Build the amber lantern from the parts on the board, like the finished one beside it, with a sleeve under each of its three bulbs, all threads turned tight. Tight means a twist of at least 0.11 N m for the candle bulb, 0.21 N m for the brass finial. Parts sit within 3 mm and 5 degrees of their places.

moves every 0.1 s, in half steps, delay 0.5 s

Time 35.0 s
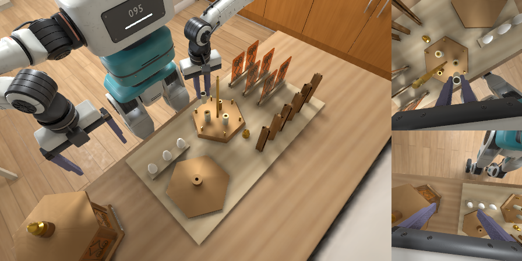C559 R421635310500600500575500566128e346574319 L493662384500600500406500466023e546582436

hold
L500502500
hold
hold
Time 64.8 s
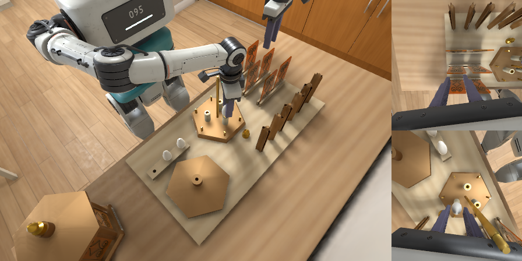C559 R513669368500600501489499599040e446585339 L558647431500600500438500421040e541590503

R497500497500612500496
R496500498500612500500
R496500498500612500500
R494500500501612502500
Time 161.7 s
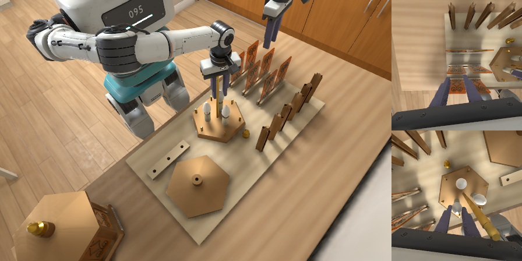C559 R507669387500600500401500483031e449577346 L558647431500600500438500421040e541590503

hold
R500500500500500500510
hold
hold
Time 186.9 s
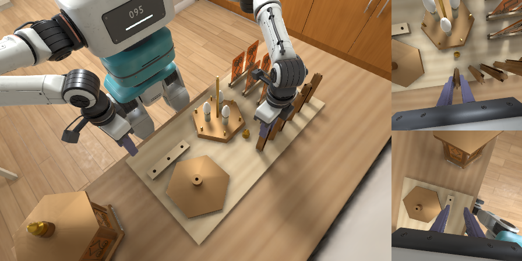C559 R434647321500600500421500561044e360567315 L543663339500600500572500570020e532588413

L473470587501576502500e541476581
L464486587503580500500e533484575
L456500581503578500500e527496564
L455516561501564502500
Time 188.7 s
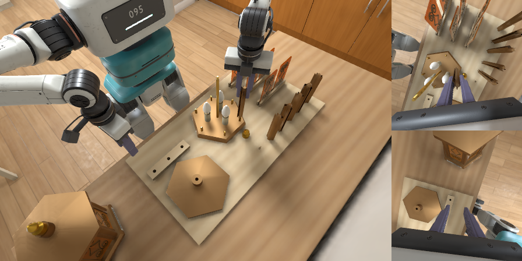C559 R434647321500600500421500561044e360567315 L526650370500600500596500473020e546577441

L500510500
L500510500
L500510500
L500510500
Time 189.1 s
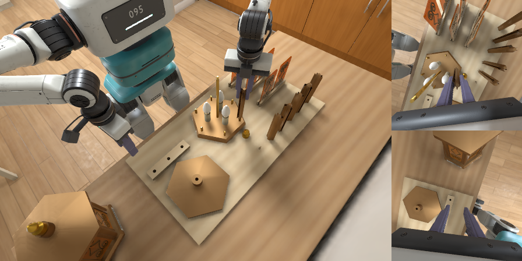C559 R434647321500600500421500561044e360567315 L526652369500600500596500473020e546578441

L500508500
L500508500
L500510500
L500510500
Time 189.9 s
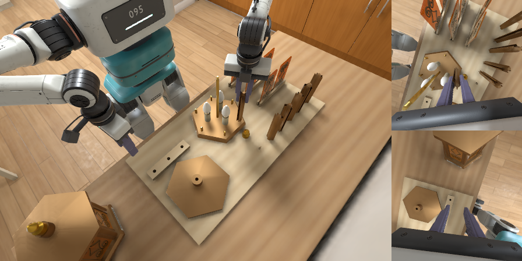C559 R434647321500600500421500561044e360567315 L526656369500600500596500473020e547580441

L500508500e500500500
L500504500e499496498
Le499496498
L500500500
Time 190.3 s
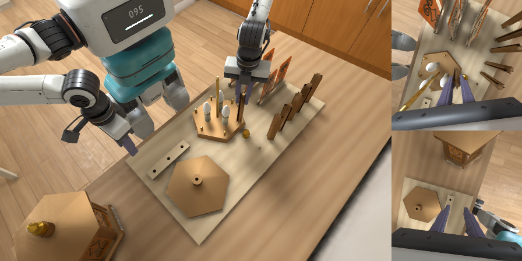C559 R434647321500600500421500561044e360567315 L526658369500600500596500473020e547581441

hold
hold
hold
hold
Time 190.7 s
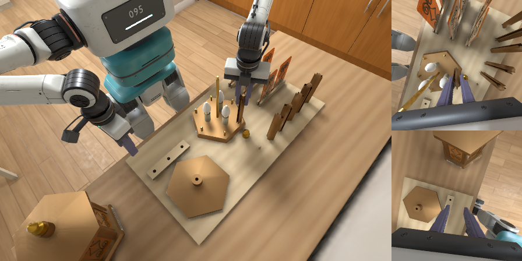C559 R434647321500600500421500561044e360567315 L526659369500600500596500473020e547581440

hold
L500500500500500500518
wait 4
L500490500
L500474500
L500452500
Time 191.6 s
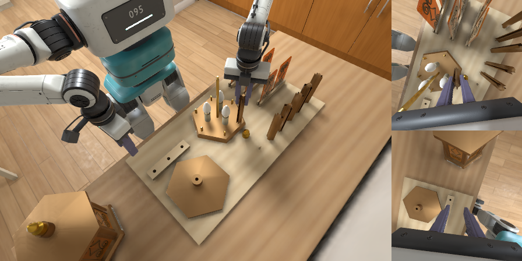C559 R434647321500600500421500561044e360567315 L526659369500600500596500473030e547581440

L500430500
L510428494501488502500
L527442482501472502500
L548464466500450500500
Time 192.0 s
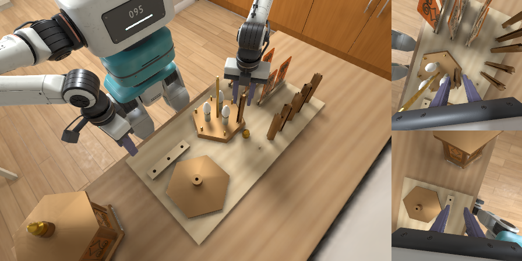C559 R434647321500600500421500561044e360567315 L526659369500600500596500473038e547581440

L566482453500430500500e485490468
L576500447500420500500e482498458
L579512444499416498500e481508450
L571528451499424498500e481516450
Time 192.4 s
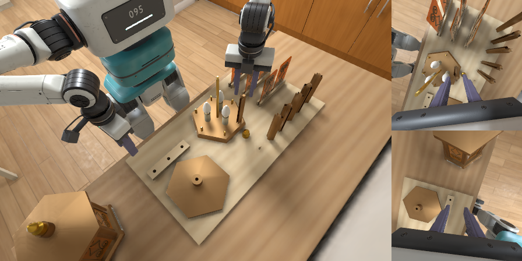C559 R433647321500600500421500561044e360567315 L527645369500600500597500477038e546576441

L560542459499436498500
L542544472500456497500
L522534486500478497500
L506520495
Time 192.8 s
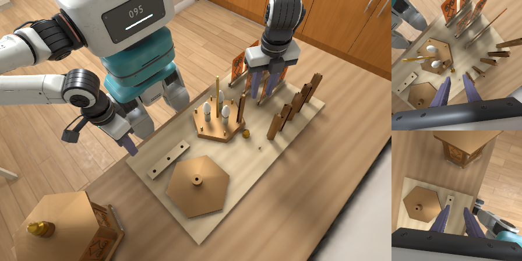C559 R434647321500600500421500561044e360567315 L540640359499600501597501526038e543574434

L502510499
hold
hold
hold
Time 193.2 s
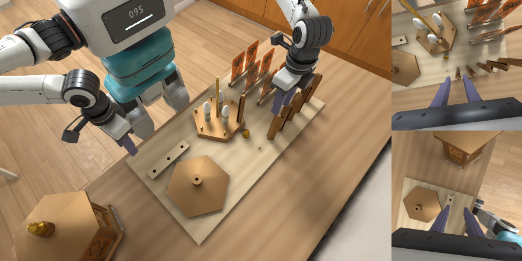C559 R434647321500600500421500561044e360567315 L553648351499600501573500568038e539579424

L500502500
L498514501500498500500
L500532503
L501550502
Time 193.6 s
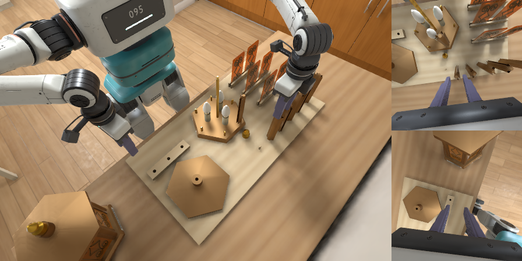C559 R434647321500600500421500561044e360567315 L554650350500600500571500570038e539580423

L500560500
L500550500
L500530500
L500514500
hold
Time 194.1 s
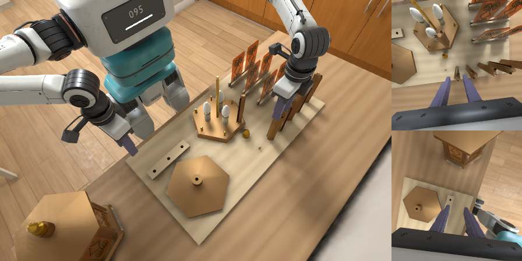C559 R434647321500600500421500561044e360567315 L554654350500600500571500571038e539582424

hold
hold
L500500500500498500472
hold
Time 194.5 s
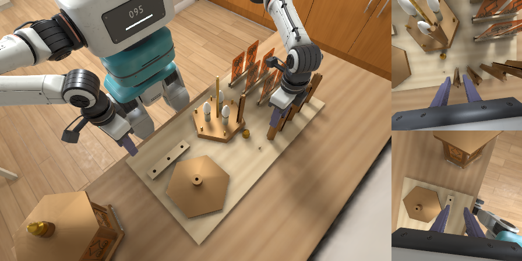C559 R434647321500600500421500561044e360567315 L554664350500600500571500571038e540587423

hold
hold
hold
hold
L500488500
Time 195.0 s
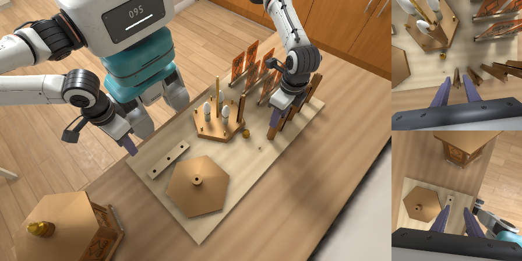C559 R434647321500600500421500561044e360567315 L554665350500600500570500571038e540588423

L500468500
L499446498e497470505
L497428500e495460504
L479426503e497460508
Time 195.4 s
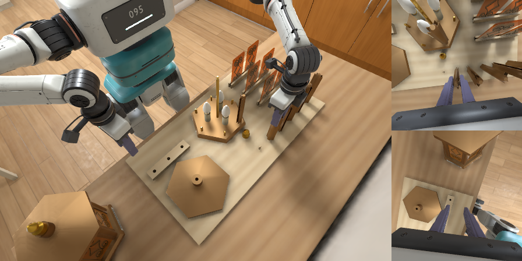C559 R434647321500600500421500561044e360567315 L554665350500600500570500571020e540588423

L446440508e500462516
L420456512500502500500e503466521
L404468515e502470517
L395478517e498474510
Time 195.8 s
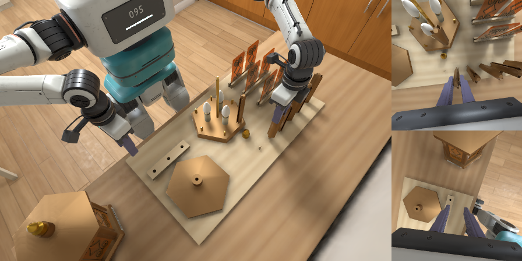C559 R434647321500600500421500561044e360567315 L554658350500600500570500571020e540584424

L393486517e494478502
L391492515e490482495
L391496515e488484489
L391500515e484486482
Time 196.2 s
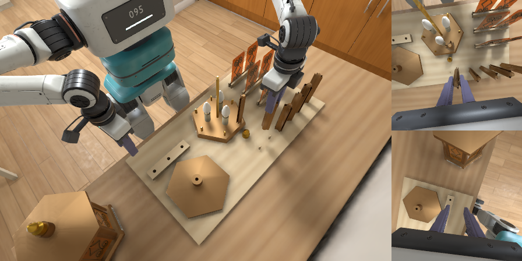C559 R434647321500600500421500561044e360567315 L544645352501600500571500571020e540576427

L393506517e480488477
L400516516e478494472
L414524514e479500470
L438530509e485504476
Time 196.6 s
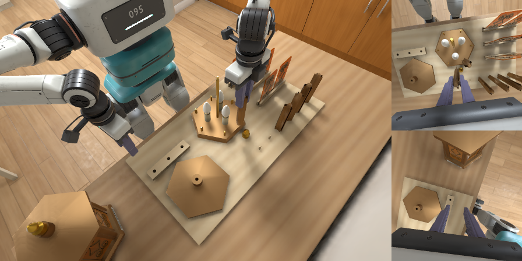C559 R434647321500600500421500561044e360567315 L520642355501600500571500571020e538570428

L471530504
L493520501
L500508500
L500502500500502500500
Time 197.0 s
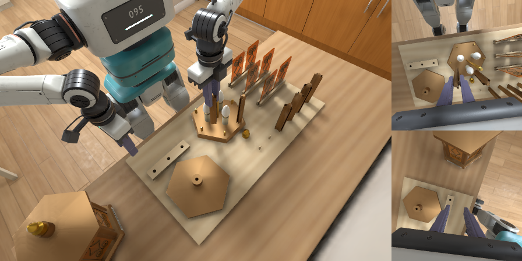C559 R434647321500600500421500561044e360567315 L496643358501600500571499571020e534568423

hold
hold
L500498500
hold
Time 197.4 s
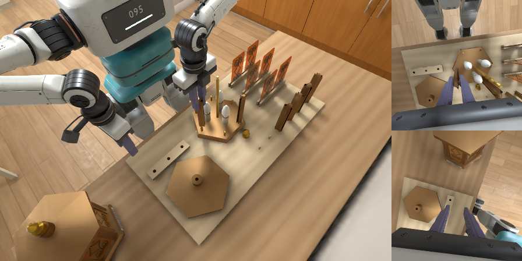C559 R434647321500600500421500561044e360567315 L488649360500600500571500571020e532569419

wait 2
L500502500
L502506499
L502510499
L500510500
L500510500
L500508500
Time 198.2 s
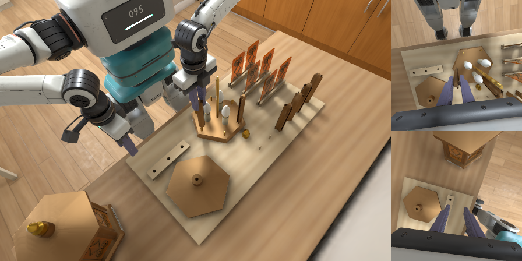C559 R434647321500600500421500561044e360567315 L488649360500600500571500570020e532569419

L500508500
L501510502
L501510502
L500510500
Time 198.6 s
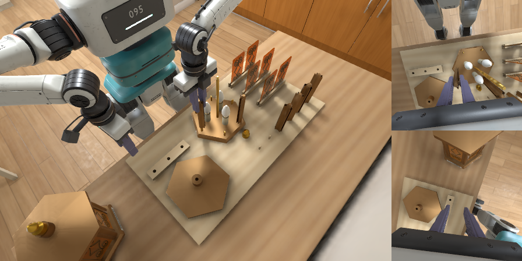C559 R434647321500600500421500561044e360567315 L488651359500600500571500570020e532570419

L500510500
L500510500
L500510500
L498510501
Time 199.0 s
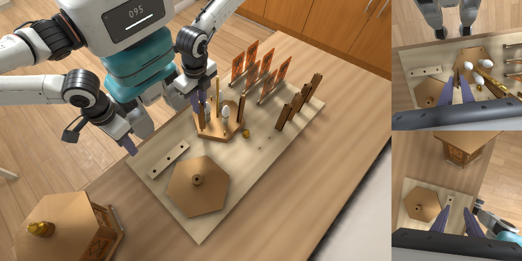C559 R434647321500600500421500561044e360567315 L488653359500600500572500570020e532571418

L498510501
L500508500
L500508500
L500510500
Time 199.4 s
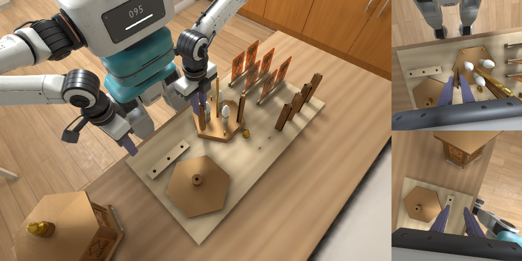C559 R434647321500600500421500561044e360567315 L488656359500600500571500570020e533573418

L498508501
hold
hold
L500502500501500502518
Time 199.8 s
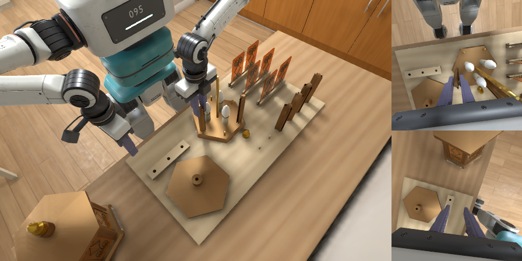C559 R434647321500600500421500561044e360567315 L488658359500600500572500570020e533574418

hold
hold
hold
hold
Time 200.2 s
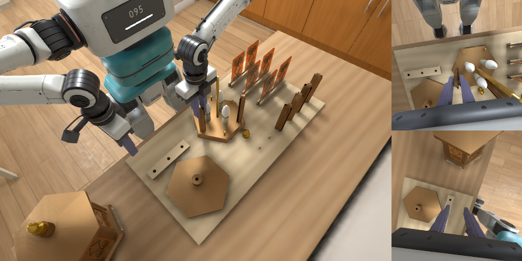C559 R434647321500600500421500561044e360567315 L488659359500600500571500570020e533574417

hold
L500490500
L500472500
L500450500e496468511
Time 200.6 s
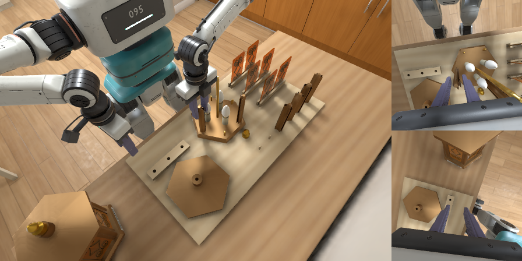C559 R434647321500600500421500561044e360567315 L488660360500600500571500570038e533575417

L500432500
L518432500
L545448500
L572466501
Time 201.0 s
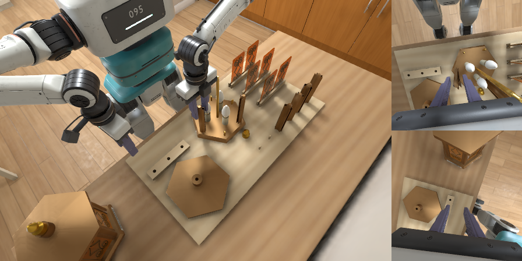C559 R434647321500600500421500561044e360567315 L488659359500600500571500570038e533574417

L591478501500500500500
L602488498
L605496499e523508536
L605500501
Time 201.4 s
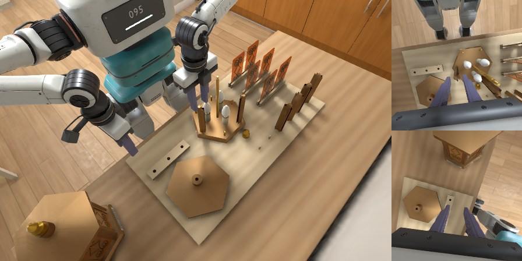C559 R433647321500600500421500561044e360567315 L490646359500600500571500570038e532568420

L603502500
L603506500
L603508500
L602512498
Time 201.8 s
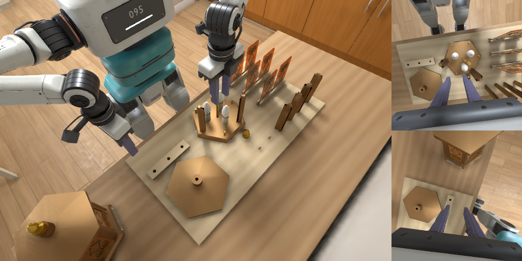C559 R434647321500600500421500561044e360567315 L509640360499600500572501570038e538569429

L603518500e504514499
L598522500
L589528499
L568532499
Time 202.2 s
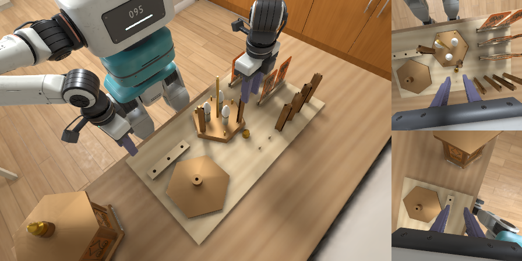C559 R434647321500600500421500561044e360567315 L532640360499600500571500570038e542572434

L538530498
L514520498
hold
hold
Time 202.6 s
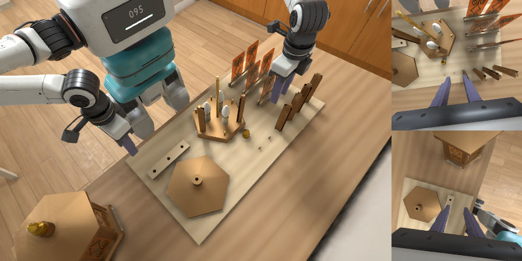C559 R434647321500600500421500561044e360567315 L555644360499600500571501570038e543576434

hold
L500500500
hold
hold
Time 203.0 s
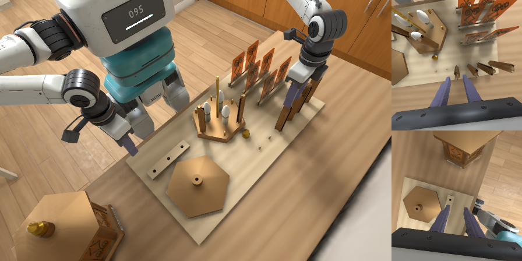C559 R434647321500600500421500561044e360567315 L565650360499600500571500570038e543581432

L500514500
L501532502
L501552502
L500562500e503524500
L500550500e500514497
L500530500e500510497
